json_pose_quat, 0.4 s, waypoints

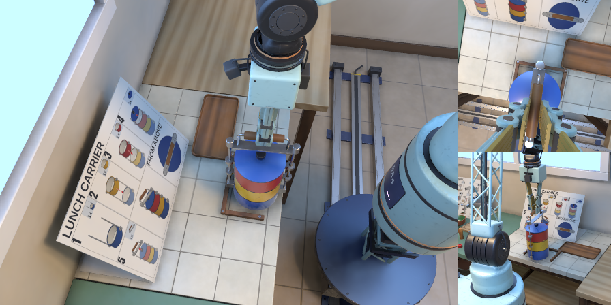R 528 90 1135, 0 1 -100, 4 -100 -1, 16. Camera 542 559 1836, 7 -50 -86, -99 -15 1
{"arm": {"position": [0.528, 0.090, 1.135], "rotation": [0.003, -1.000, -0.021, 0.002], "gripper": 0.016}}

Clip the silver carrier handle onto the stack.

{"arm": {"position": [0.528, 0.090, 1.128], "rotation": [0.003, -1.000, -0.021, 0.001], "gripper": 0.008}}
